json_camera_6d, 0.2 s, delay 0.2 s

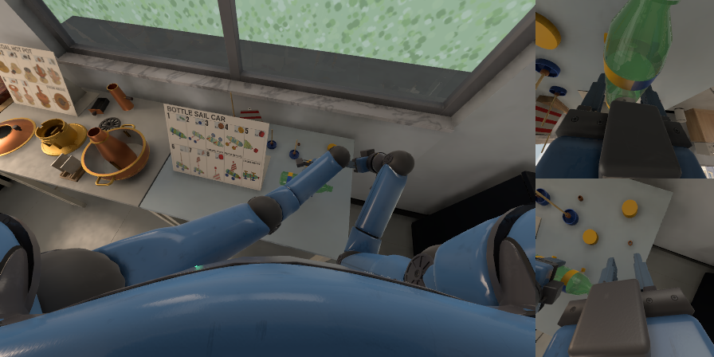R 337 -63 786, -15 -9 98, 96 -24 13, 33. L 138 15 832, -40 37 84, -26 83 -49, 61. Base. Camera 803, 0 -48 -88
{"right": {"position": [0.337, -0.063, 0.786], "rotation": [-0.222, -0.967, -0.125, 0.963, -0.237, 0.126], "gripper": 0.033}, "left": {"position": [0.138, 0.015, 0.832], "rotation": [0.882, 0.408, 0.235, -0.255, 0.834, -0.490], "gripper": 0.061}, "base": [0.000, 0.000, 0.000]}

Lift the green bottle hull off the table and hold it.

{"right": {"position": [0.285, -0.087, 0.799], "rotation": [-0.222, -0.967, -0.127, 0.963, -0.238, 0.125], "gripper": 0.033}, "left": {"position": [0.102, 0.033, 0.800], "rotation": [0.904, 0.371, 0.215, -0.284, 0.893, -0.348], "gripper": 0.059}, "base": [0.000, 0.000, 0.000]}
